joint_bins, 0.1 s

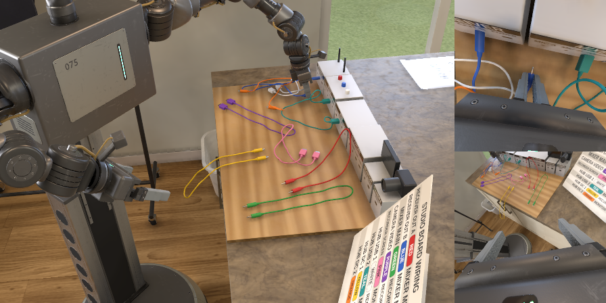R joints -50 130 43 130 -14 18 88, 432 -144 357, 5 75 -66, 100 -6 0, 110. L joints 72 94 -118 77 -34 4 -60, 266 786 44, 18 16 -97, 66 -75 0, 11. Torso joints 914. Base. Camera 1078 -603 1028, -52 59 -62, 77 63 -6

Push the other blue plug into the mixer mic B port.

128 128 128 128 128 128 128 255 130 128 132 125 122 129 125 18 128 128 128 128
